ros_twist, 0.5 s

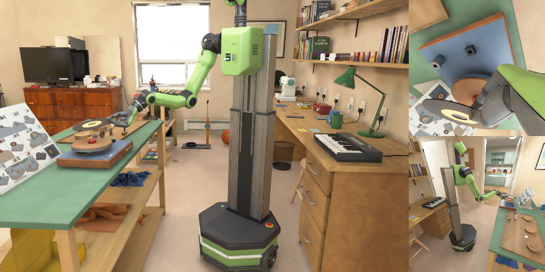R 658 -334 174, 94 -35 3, 7 12 -99, 0, tips 15 39 124, 17 51 125, 7 45 63, -10 43 56. Base. Camera 1382 887 475, -73 -62 -27, -65 76 0

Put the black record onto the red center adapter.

twist: {linear: {x: 0.055, y: 0.052, z: -0.052}, angular: {x: 0.02, y: 0.00, z: 0.10}}
gripper: {position: 0.000}
thumb: {thumb_x: 0.002, thumb_y: 0.000, thumb_z: -0.001}
index: {index_x: 0.000, index_y: 0.000, index_z: 0.000}
middle: {middle_x: 0.000, middle_y: 0.000, middle_z: 0.000}
ring: {ring_x: 0.000, ring_y: 0.000, ring_z: 0.000}
cmd_vel: {linear: {x: 0.000, y: 0.000}, angular: {z: 0.000}}
